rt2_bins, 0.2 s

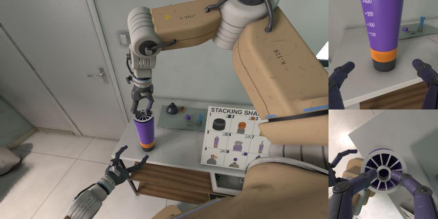R 451 -166 263, 17 5 -98, 27 -96 0, 23, tips 0 -19 146, 0 21 147. L 399 -78 86, 53 -82 -24, -84 -54 0, 103, tips 0 60 147, 0 -60 147. Base. Head -33 39. Camera 92 -46 576, 65 -42 -63, -54 -84 0

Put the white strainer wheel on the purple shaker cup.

0 128 128 123 128 128 128 239 128 128 128 128 128 128 128 128 128 128 128 128 46 128 128 128 128 128 128 128 128 128 128 128
